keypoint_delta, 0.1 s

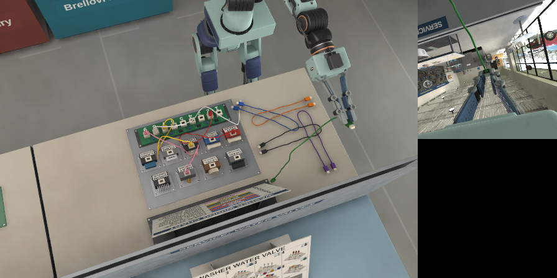R 407 918 435, 32 27 -91, 94 -1 33, 15. Base. Camera 1550, 3 93 37, 100 -3 0

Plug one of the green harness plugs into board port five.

R500500500514500505487500495 B500500500
